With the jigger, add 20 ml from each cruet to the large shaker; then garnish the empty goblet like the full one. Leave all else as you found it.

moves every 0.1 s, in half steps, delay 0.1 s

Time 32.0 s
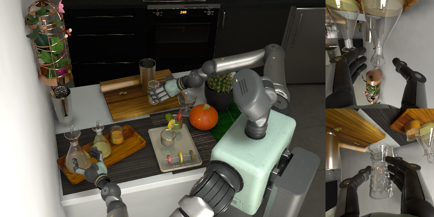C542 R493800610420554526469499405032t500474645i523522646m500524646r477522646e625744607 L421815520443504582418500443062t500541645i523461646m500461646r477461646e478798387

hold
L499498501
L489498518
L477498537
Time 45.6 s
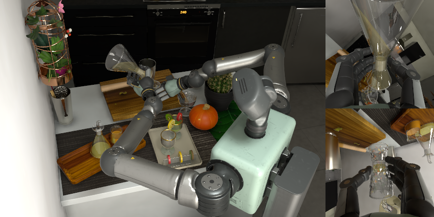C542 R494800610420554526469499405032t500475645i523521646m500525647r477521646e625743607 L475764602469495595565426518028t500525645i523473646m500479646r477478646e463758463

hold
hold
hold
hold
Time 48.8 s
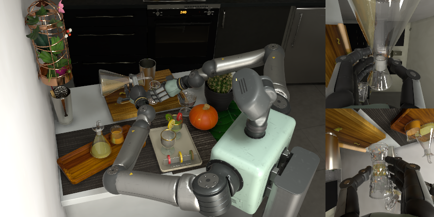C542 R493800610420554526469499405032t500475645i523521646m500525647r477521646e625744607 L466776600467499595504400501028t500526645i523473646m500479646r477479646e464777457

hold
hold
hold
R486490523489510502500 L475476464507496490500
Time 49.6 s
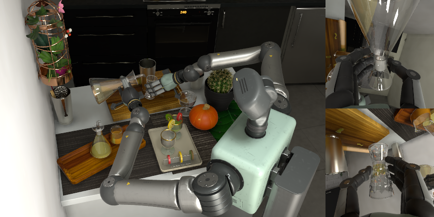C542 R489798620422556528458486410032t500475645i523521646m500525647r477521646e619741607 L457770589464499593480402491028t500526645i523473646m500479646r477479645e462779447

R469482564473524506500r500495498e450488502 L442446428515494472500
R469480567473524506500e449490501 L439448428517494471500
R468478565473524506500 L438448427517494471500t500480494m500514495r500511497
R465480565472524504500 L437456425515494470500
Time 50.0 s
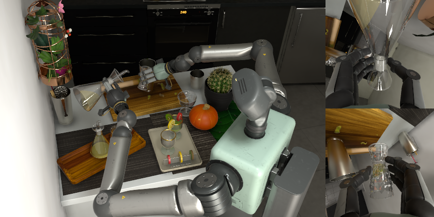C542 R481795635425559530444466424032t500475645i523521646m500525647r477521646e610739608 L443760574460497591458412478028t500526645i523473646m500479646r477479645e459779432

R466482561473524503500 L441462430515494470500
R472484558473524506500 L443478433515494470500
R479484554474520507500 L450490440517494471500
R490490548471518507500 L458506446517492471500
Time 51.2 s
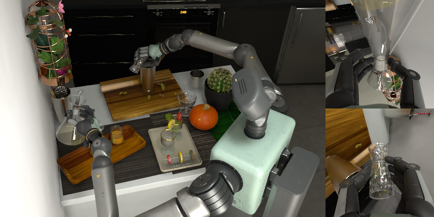C542 R474791662420559512440421487032t500475645i523521646m500525647r477521646e595745608 L414775542446500584419474448029t500527645i523474646m500480646r477479646e465789406

R507498505468502518500 L487590477514494474500
R508496503468502518500 L491582481512496481500t500478492i500512497
R510496505468500518500 L495570486508498488500
R508494503469500520500 L499554493503498494500
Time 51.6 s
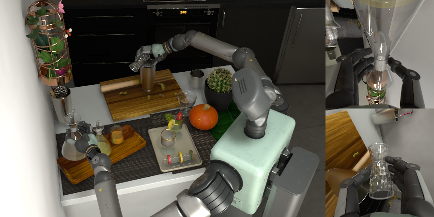C542 R475791664413550500451413509032t500475645i523521646m500525647r477521646e594750608 L411795538443503582418496443029t500527645i523475646m500480646r477479646e470797404

R507494502471500521500 L502540496
R508494503469500523500 L503526497501500499500
R507492505471500521500 L503518497
R507494502475500520500 L503508497
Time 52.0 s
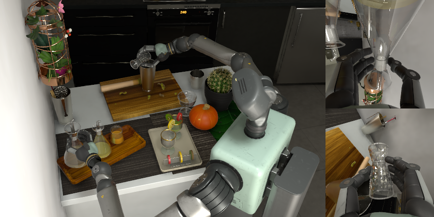C542 R476790665406534490465411529032t500475645i523521646m500525647r477521646e592756607 L410805538443504582418499443029t500527645i523475646m500480646r477479646e473801404

R507494502480500516500 L502502496
R507496499485500511500 L502498496500500500500
R504492496490500509500
R503494494
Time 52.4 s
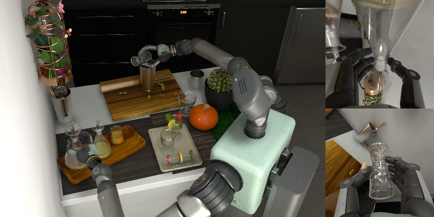C542 R477789667403521485475414543032t500475645i523521646m500525647r477521646e589761606 L410807538443504582418500443029t500527645i523475646m500480646r477479646e473801404

R503496494497500503500
R503496494
hold
hold
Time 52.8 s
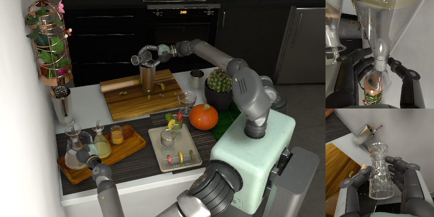C542 R477789667403517485477414546032t500475645i523521646m500525647r477521646e588762606 L410807538443504582418500443029t500527645i523475646m500480646r477479646e473801404

hold
hold
R503494492
R505494490
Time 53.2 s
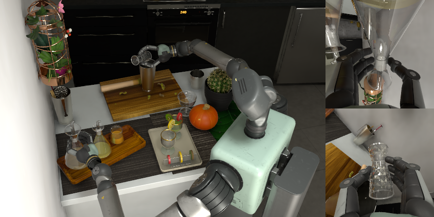C542 R477789667403517485477414546032t500475645i523521646m500525647r477521646e588762606 L410807538443504582418500443029t500527645i523475646m500480646r477479646e473801404

hold
hold
Ri500493498r500495500
hold
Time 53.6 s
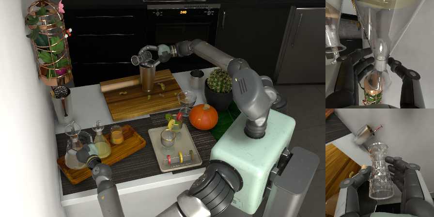C542 R477789666403517485477414546032t500475645i523521646m500525647r477521646e589762606 L410807538443504582418500443029t500527645i523475646m500480646r477479646e473801404

hold
hold
hold
hold
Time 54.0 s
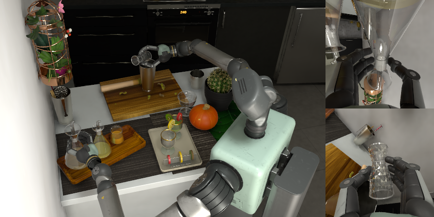C542 R477789666403517485477414546032t500475645i523521646m500525647r477521647e589762606 L410807538443504582418500443029t500527645i523475646m500480646r477479646e473801404

hold
hold
hold
hold
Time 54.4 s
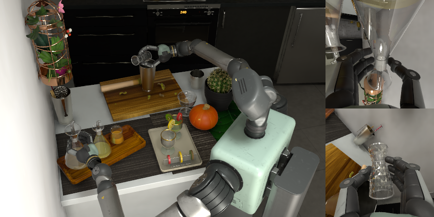C542 R477789666403517485477414546032t500475645i523521646m500525647r477521647e589762606 L410807538443504582418500443029t500527645i523475646m500480646r477479646e473801404

hold
hold
hold
hold
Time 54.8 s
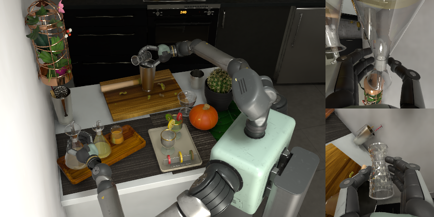C542 R477789666403517485477414546032t500475645i523521646m500525647r477521647e589762606 L410807538443504582418500443029t500527645i523475646m500480646r477479646e473801404

hold
hold
hold
hold
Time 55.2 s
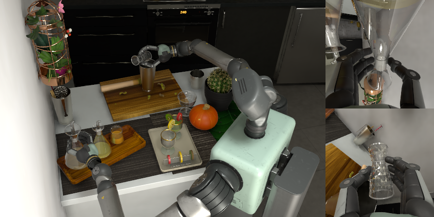C542 R477789666403517485477414546032t500475645i523521646m500525647r477521647e589762606 L410807538443504582418500443029t500527645i523475646m500480646r477479646e473801404

hold
hold
hold
hold
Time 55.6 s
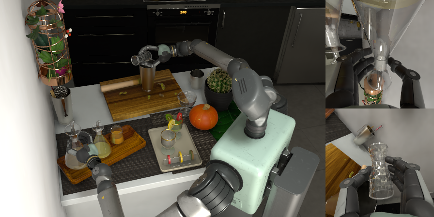C542 R477789666403517485477414546032t500475645i523521646m500525647r477521647e589762606 L410807538443504582418500443029t500527645i523475646m500480646r477479646e473801404

hold
hold
hold
hold
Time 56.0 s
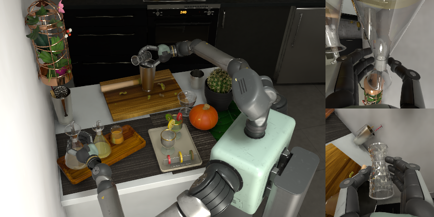C542 R477789666403517485477414546032t500475645i523521646m500525647r477521647e589762606 L410807538443504582418500443029t500527645i523475646m500480646r477479646e473801404

hold
hold
Lt500477492i500511498m500512496
hold
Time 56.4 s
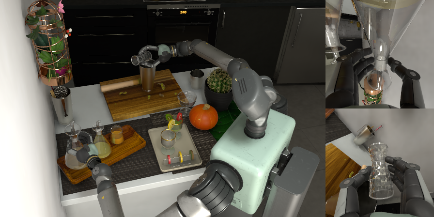C542 R477789666403517485477414546032t500475645i523521646m500525647r477521647e589762606 L410807538443504582418500443029t500527645i523475646m500480646r477479646e473801404

hold
hold
R498498489513500491500 L502504496
R494500481525500480500 L503514494
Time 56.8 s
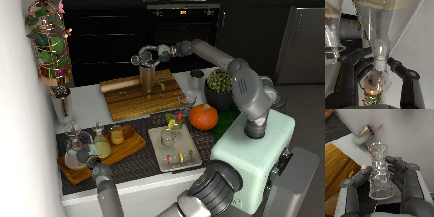C542 R477789666403517485477414546032t500475645i523521646m500525647r477521647e589762606 L410807538443504582418500443029t500527645i523475646m500480646r477479646e473801404

R494498479529500476500 L503518494
R494498479532500476500e507462505 L503518494
R495496483531500477500e501460501 L502516496
R494496484532500479500e497462500 L503516497
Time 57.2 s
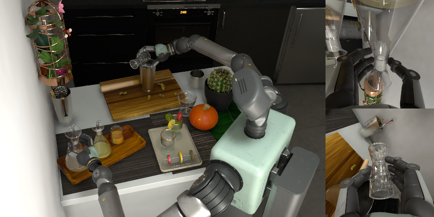C542 R476790663407536490463411528032t500475645i523521646m500525647r477521647e593756607 L410811537443504582418500443029t500527645i523475646m500480646r477479646e474803405

R496496487532500479500 L500512497
R500494489533498480500 L502512496t500482494i500508498m500509497r500508498
R510488499533498480500 Lt500494498i500503499m500503499r500503499
R524486511532498479500 L503502497t500501500i500499500m500499500r500500499
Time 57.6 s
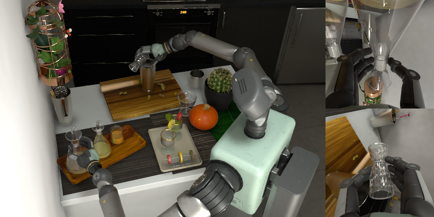C542 R474790661414551500449414507032t500475645i523521646m500525647r477521647e595748608 L410815537443504582418500443029t500527645i523475646m500480646r477479646e475804405

R539480524533498480500 Lr500499500
R551478535532498482500 Lt500501500i500499500m500499500
R562474546532498479500 Li500499500r500499500
R569472554532498479500i500494498r500495498 Lt500503500i500497500m500497500r500498500
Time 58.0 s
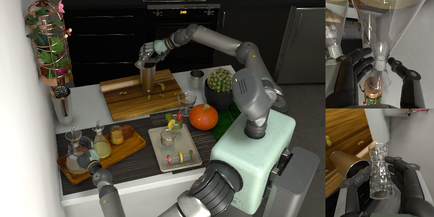C542 R482787667422561513437423486032t500475645i523521646m500525647r477521647e597741608 L410815537443504582418500443032t500529646i523473646m500479646r477477646e475804406

R570474555532496479500 L502498496t500506500i500494500m500491500r500492500
R567478552532496479500e509468495 Lt500508499i500491500m500488500r500489500
R559488552532496479500 Lt500510499i500489500m500486500r500487500
R549504550532498479500 Li500491500
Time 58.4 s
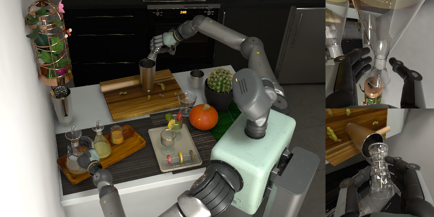C542 R497783680432568527427440467032t500475645i523521646m500525646r477521646e601734607 L410815537443504582418500443044t500533645i523468646m500471646r477470646e475804405

R535524550532498479500 Li500495500m500493500r500494500
R521540546532498482500 L503498494t500503500i500499500
R507558543532498482500 L518498472
R497574538533496480500 L533496450e506486451
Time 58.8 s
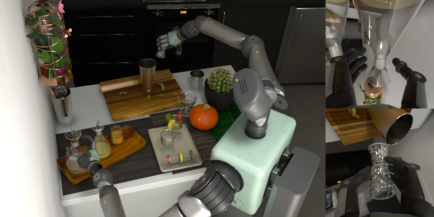C542 R505788692442570542420461454032t500475645i523521646m500525646r477521646e600734607 L410815537443504582418500443061t500540645i523460646m500461646r477461646e475804405

R486584535533496480500 L541492438
R483590535532498482500 L541490438
R483594529528498483500 L536488442
R486590523523498487500 L533484448
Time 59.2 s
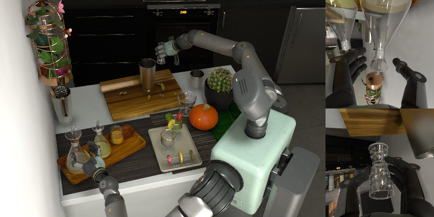C542 R503806702451566557417486445032t500475645i523521646m500525646r477521646e590743607 L419814526443504582418500443063t500541645i523460646m500461646r477461646e477801393

R492582512514498492500 L530484456
R499570501 L526484463
R502546496 L520486471
R503528494 L515490481
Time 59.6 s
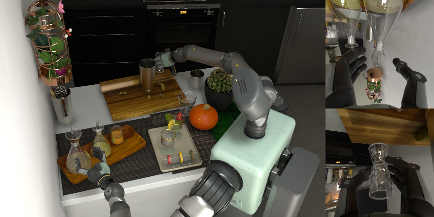C542 R501824706455563563418498443032t500475645i523521646m500525646r477521646e581755604 L425811516443504582418500443063t500541645i523460646m500461646r477461646e480796383

R502518496 L509494489
R502518496 L503498492
R502518496
R502516496
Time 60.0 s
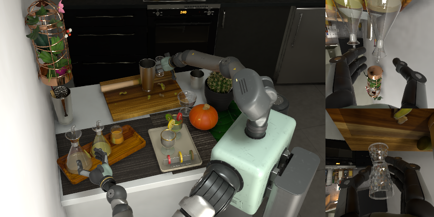C542 R501830706455563563418498443032t500475645i523521646m500525646r477521646e579759603 L427810514443504582418500443063t500541645i523460646m500461646r477461646e480795380

R502512496
R504510496t500512497i500496499m500491498r500496499
R503504494t500504499i500498499m500497499r500499499
Rt500499500i500501500m500501500r500501500
